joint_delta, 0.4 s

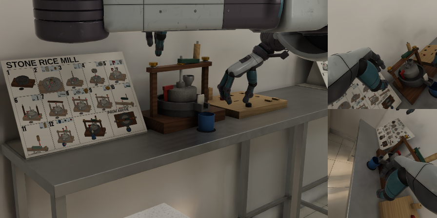R joints 94 65 -80 130 63 -49 6, 583 -141 97, 14 -3 -99, 49 87 4, 44, tips 21 26 153, 34 91 155, 9 90 154. L joints 114 77 -82 137 50 -45 55, 634 190 304, 35 -24 -91, -84 36 -42, 40, tips 22 -28 153, 34 -89 155, 9 -88 154. Torso joints 430. Base. Camera -373 957 419, 76 -60 -25, -62 -78 0

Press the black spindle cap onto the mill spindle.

R494571514419612547440495t500500500i500497499m500497501 L498500499500498500500499t500500500i501499500m500501500 T501 B500500500
